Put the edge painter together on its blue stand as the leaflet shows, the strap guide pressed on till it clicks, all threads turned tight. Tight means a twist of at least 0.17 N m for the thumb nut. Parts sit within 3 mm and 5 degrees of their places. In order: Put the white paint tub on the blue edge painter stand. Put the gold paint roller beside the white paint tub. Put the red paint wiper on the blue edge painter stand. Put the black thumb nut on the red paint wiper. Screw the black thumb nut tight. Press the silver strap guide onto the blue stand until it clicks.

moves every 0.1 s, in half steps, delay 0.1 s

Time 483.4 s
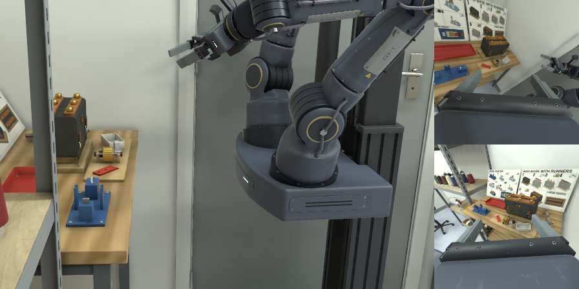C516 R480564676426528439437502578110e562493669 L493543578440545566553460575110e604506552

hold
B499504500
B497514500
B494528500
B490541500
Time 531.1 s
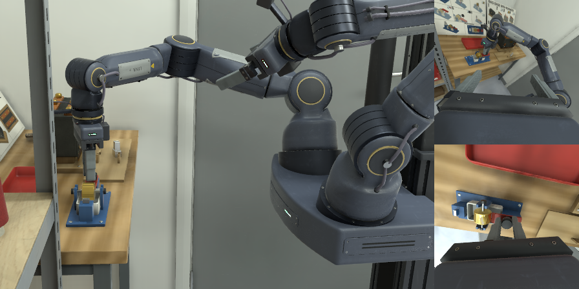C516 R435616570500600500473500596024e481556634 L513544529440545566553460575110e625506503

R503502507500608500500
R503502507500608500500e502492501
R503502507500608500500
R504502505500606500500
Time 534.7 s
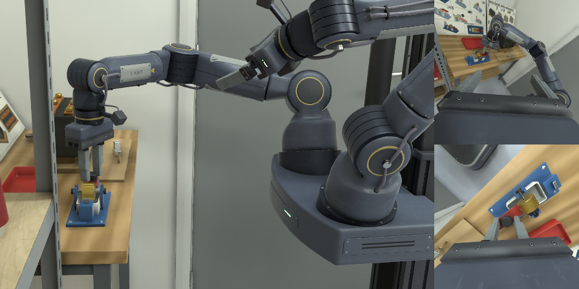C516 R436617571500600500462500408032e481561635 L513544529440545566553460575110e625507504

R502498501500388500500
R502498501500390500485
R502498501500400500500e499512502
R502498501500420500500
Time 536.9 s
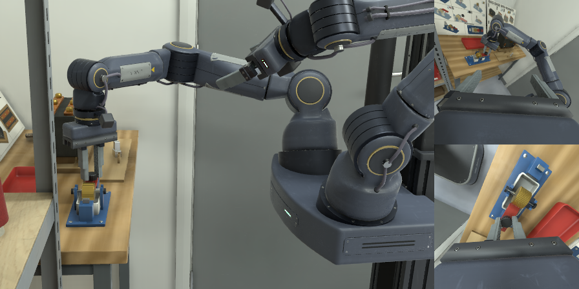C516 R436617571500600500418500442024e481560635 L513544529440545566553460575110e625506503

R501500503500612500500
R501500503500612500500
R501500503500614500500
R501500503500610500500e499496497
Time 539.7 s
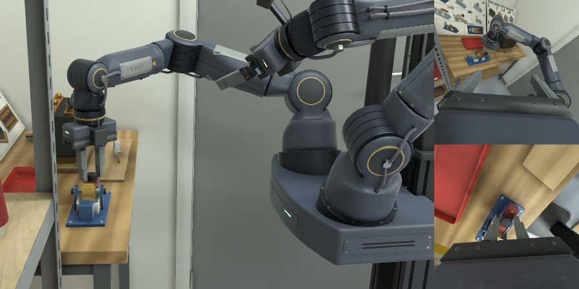C516 R436617571500600500565500576032e482553634 L513544529440545566553460575110e625507504

R502498501499390502500
R502498501500390500500e497518505
R500500500500386500500
R500500500500390500500
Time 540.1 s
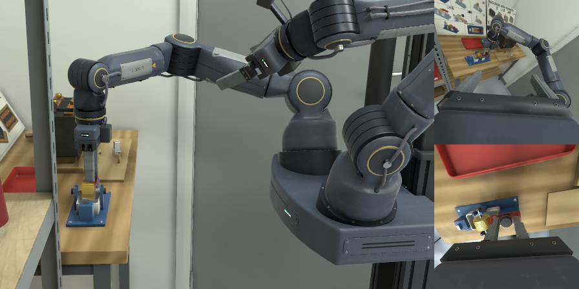C516 R436617571500600500489500599032e482556635 L513544529440545566553460575110e625507504

R502498501500390500500
R504498500500390500500
R502498501500388500500
R502498501500388500500
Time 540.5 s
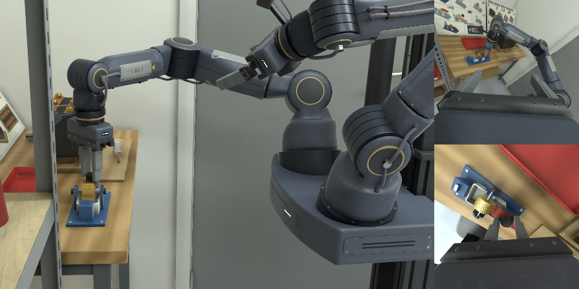C516 R436617571500600500420500560032e481558635 L513544529440545566553460575110e625507504

R502498501500390500500e497514501
R503498499500390500500
R503500499500388500500
R502498501500390500500
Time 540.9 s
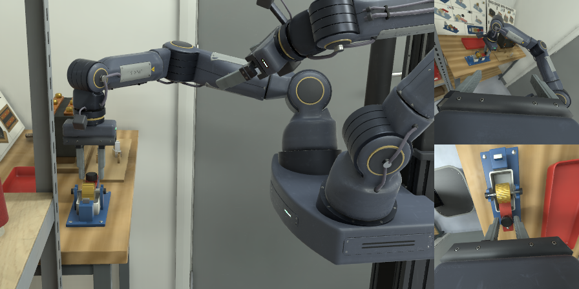C516 R436617571500600500401500484032e481560635 L513544529440545566553460575110e625506503

R501498503500390500500
R502498501500388500500
R502498501500386500500e499512502
R502498501500390500500
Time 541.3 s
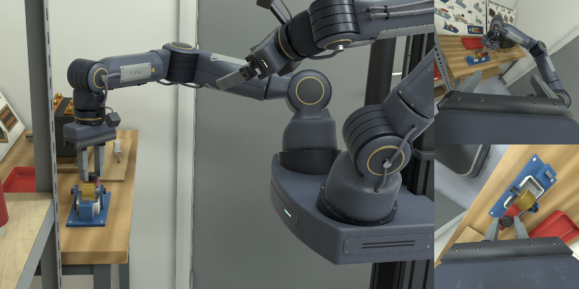C516 R436617571500600500444500417032e481561635 L513544529440545566553460575110e625506503

R501500503500388500500
R502498501500388500500
R502498501500390500485
R502498501500402500500
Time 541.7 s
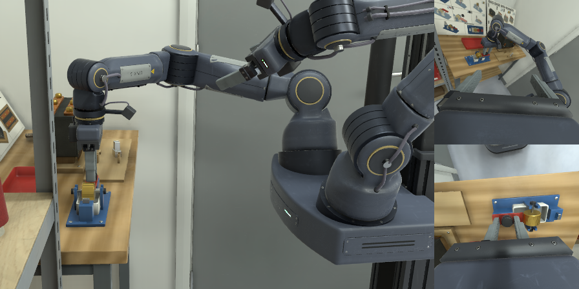C516 R436617571500600500521500402032e480562635 L513544529440545566553460575110e625506503

R502498501500420500500e498510499
R502498501500452500500
R502500501500482500500
hold
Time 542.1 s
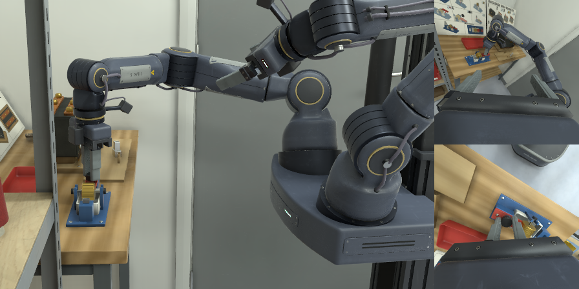C516 R436617571500600500564500423024e480564635 L513544529440545566553460575110e625506503

hold
hold
R501500503502500501490
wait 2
R501500503500526500500
R501500503500554500500
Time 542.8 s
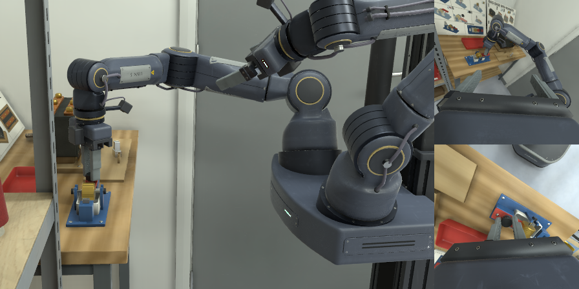C516 R436617571500600500563500423024e480564635 L513544529440545566553460575110e625506503

R501500503502582501500
R501500503500602500500
R501500503500612500500
R501500503502612501500e502498501
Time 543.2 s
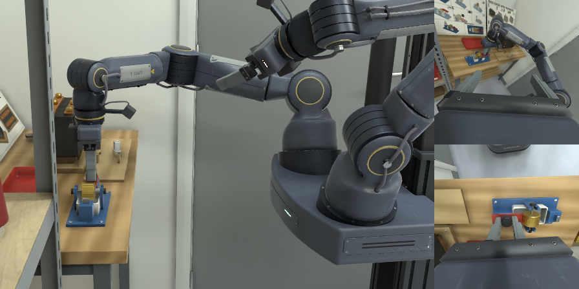C516 R436617571501600500506500400024e480562635 L513544529440545566553460575110e625506503

R501500503502612501500
R501500503500614500500
R501500503500612500500
R501500503500612500500
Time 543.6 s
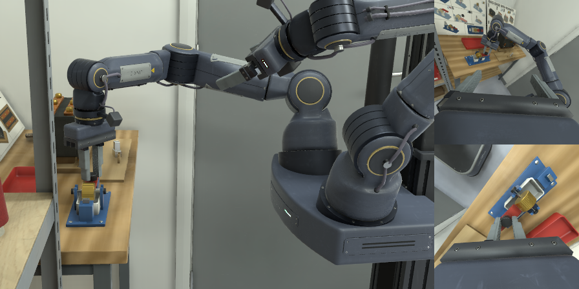C516 R436617571500600500431500427024e481561635 L513544529440545566553460575110e625506503

R501500503500610500500e500498500
R501500503500612500500
R501500503500612500500
R501500503500612500500
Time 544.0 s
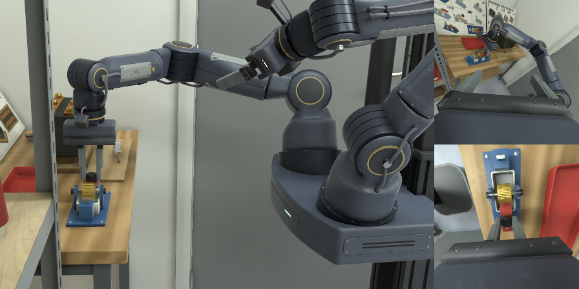C516 R436617570500600499400500500024e481560635 L513544529440545566553460575110e625506503

R501500503501612498500
R501500503501610498500e500496496
R501500503500612500500
R501500503500610500500
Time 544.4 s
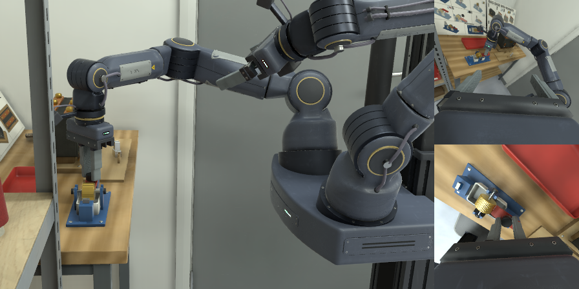C516 R436617571500600500431500572024e481558635 L513544529440545566553460575110e625506503

R501500503500612500500
R502500504500612500500
R501500503500612500500e501494498
R501500503500614500500
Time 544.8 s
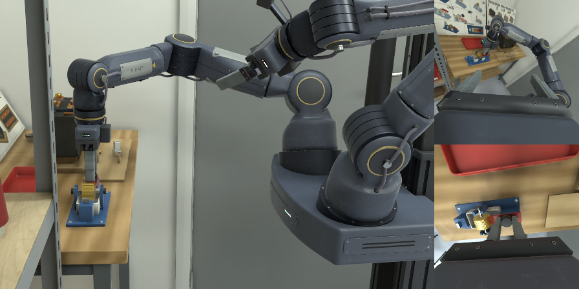C516 R436617571500600499506501600024e482556635 L513544529440545566553460575110e625507503

R501500503500610500500
R502500504500612500500
R502500504500614500500
R501500503500612500500e500492496
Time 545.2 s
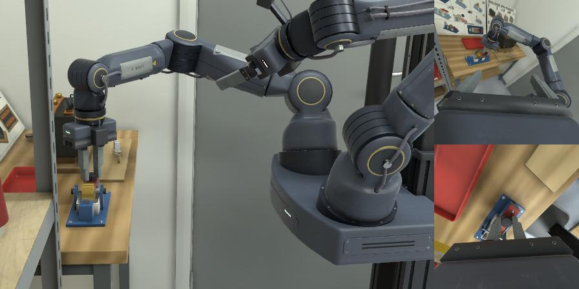C516 R436617571500600499582501557024e483552634 L513544529440545566553460575110e625507503

R501500503501612498500
R501500503501610498510
R501500503500600500508
R501500503500578500500
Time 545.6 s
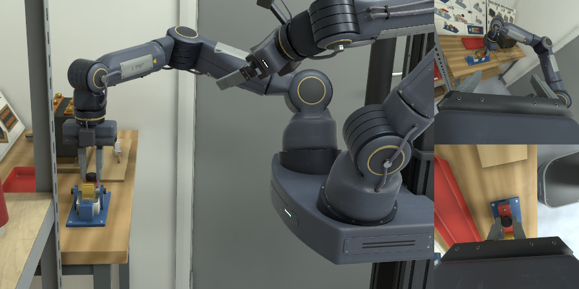C516 R436617571500600500598500483024e483550633 L514544529440545566553460575110e625506503

R501500503503524499500
R501500503502466501500
R503498499500422500500e495518504
R503498499500400500500
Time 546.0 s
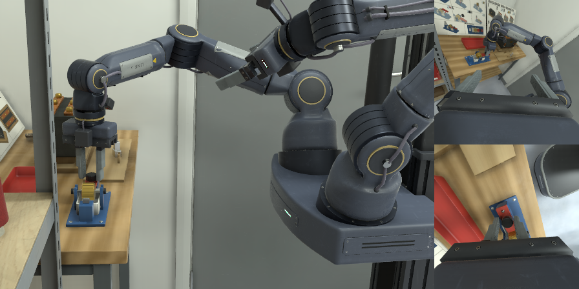C516 R436617571500600500600500495032e483551633 L513544529440545566553460575110e625506503

R502498501500388500500
R502498501500390500500
R503498499500388500500
R503498499500388500500
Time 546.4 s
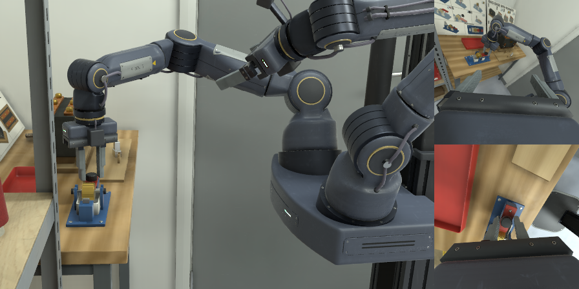C516 R436617571500600500580500561032e482553634 L513544529440545566553460575110e625506504

R502498501500388500500
R502498501500390500500
R502498501500390500500e496516502
R502498501500386500500
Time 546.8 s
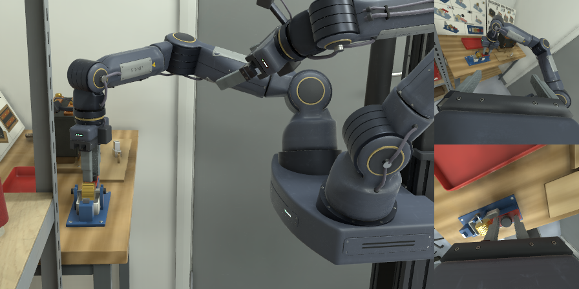C516 R436617571500600500500500600032e482556634 L513544529440545566553460575110e625506504

R502500501500388500500
R502498501500390500500
R502498501500390500500
R502498501498388499500
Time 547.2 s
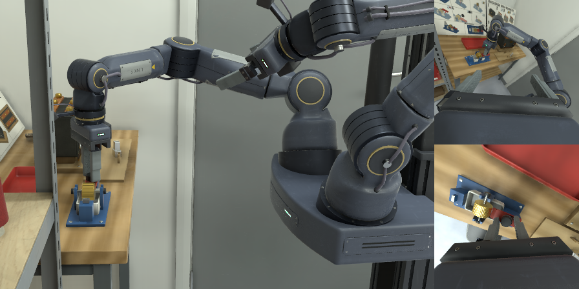C516 R436617571500600500427500568032e481558635 L513544529440545566553460575110e625506503

R503498499498390499500e497514501
R502500501500388500500
R502500501500388500500
R502498501500390500500
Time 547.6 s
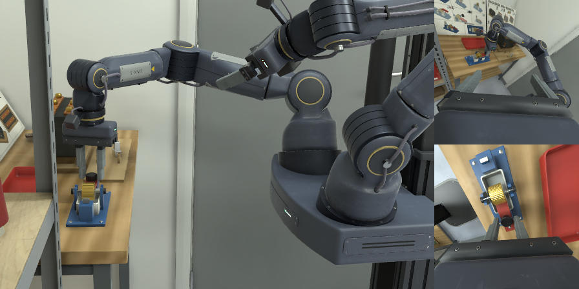C516 R436617571501600500400500504032e481560635 L513544529440545566553460575110e625506503

R502498501499388502500
R502498501500390500500e499512502
R502498501500390500500
R502498501500390500500
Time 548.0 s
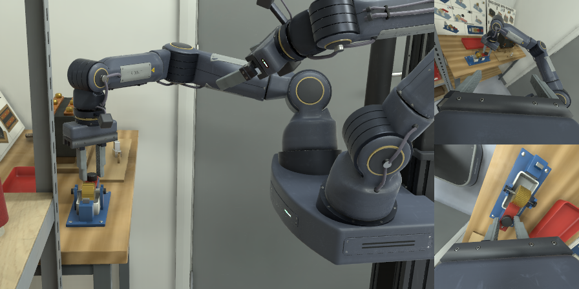C516 R436617571500600500436500423032e481561635 L513544529440545566553460575110e625506503

R502498501500390500500
R502498501500388500500
R502500501500386500500
R502500501500390500485e498512499
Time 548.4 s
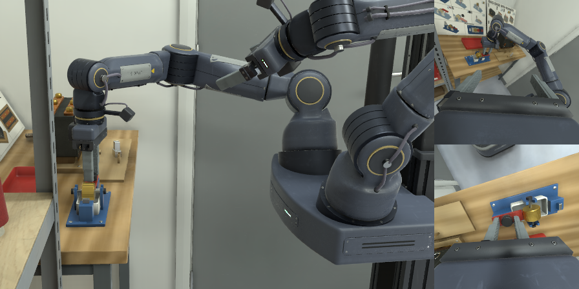C516 R436617571500600500512500401032e481562635 L513544529440545566553460575110e625506503

R502498501500404500500
R502498501500420500500
R502496501502452501500
hold
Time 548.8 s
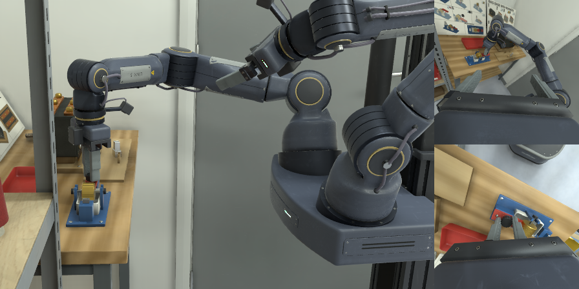C516 R436617571500600500562500421024e480564635 L513544529440545566553460575110e625507504

hold
R501496503500500500500
R501496503500500500490
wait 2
R501496503500526500500
R501496503500554500500
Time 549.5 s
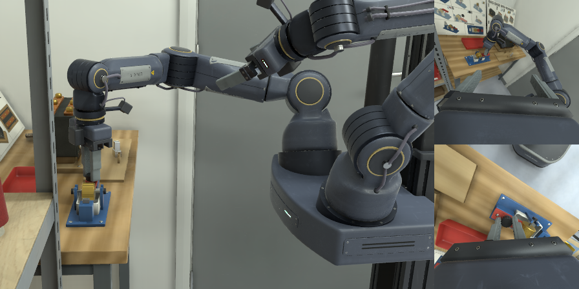C516 R436617571500600500564500423024e480563635 L513544529440545566553460575110e625507504

R501496503500582500500
R501496503500600500500e500500500
R501498503500610500500
R501498503500614500500
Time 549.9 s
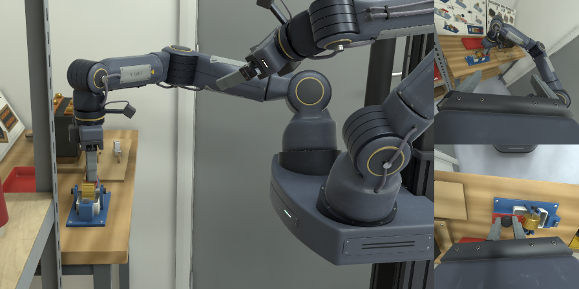C516 R436617571501600500517500401024e480563635 L513544529440545566553460575110e625507504

R501498503500616500500
R501498503502614501500
R501498503502612501500
R501498503500612500500e500498500
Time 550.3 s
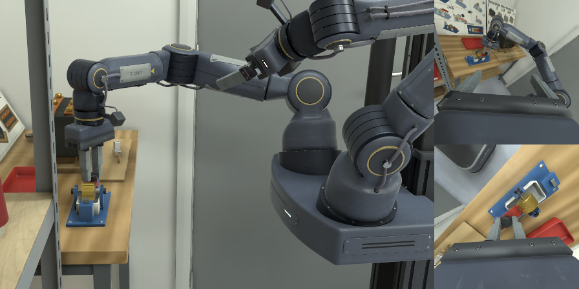C516 R436617571501600500439500421024e481561635 L513544529440545566553460575110e625507504

R501498503500612500500
R501498503500614500500
R501498503500614500500
R501498503500612500500
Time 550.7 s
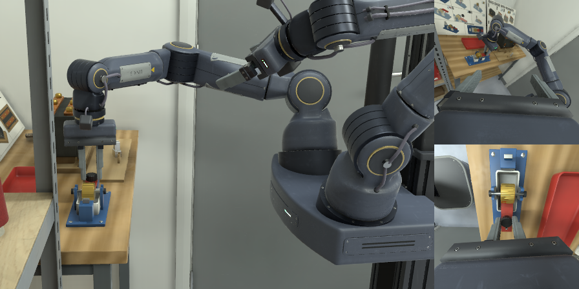C516 R436617570500600499401500490024e481560635 L513544529440545566553460575110e625506504

R502498504500612500500e500496500
R502498504500610500500
R502498504500612500500
R502498504501614498500
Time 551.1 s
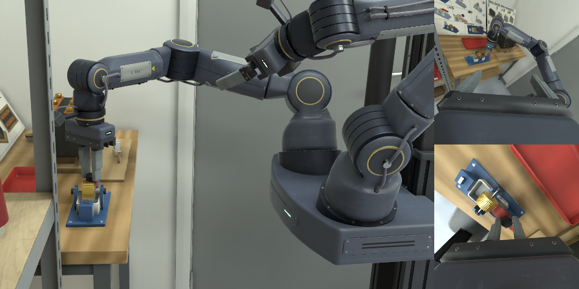C516 R436617570500600499431500573024e481558635 L513544529440545566553460575110e625507504

R502498504501612498500
R502498504500610500500
R502498504500610500500e501492498
R502498504500610500500
